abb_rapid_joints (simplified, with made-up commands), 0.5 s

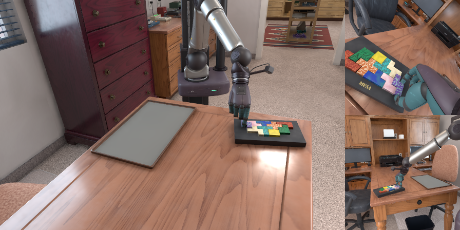R joints -11 26 7 95 -38 31 57, 610 128 39, 0 3 -100, 98 -21 0, 18, tips 15 24 124, 16 69 125, 7 45 63, -10 43 56, -22 42 51. Torso joints 461. Camera 1424 -113 550, -87 -2 -50, 1 100 -6
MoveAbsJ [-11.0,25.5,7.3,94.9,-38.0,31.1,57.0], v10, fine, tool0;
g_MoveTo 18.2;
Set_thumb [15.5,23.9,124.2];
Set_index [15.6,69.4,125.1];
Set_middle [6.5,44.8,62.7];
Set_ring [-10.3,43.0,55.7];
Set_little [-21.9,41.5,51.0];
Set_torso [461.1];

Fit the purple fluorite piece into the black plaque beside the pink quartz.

MoveAbsJ [-11.2,25.7,7.1,94.7,-38.1,31.2,57.4], v10, fine, tool0;
g_MoveTo 24.2;
Set_thumb [15.7,19.1,124.4];
Set_index [14.8,74.3,125.4];
Set_middle [6.5,44.9,62.6];
Set_ring [-10.6,43.3,55.4];
Set_little [-21.2,40.8,51.2];
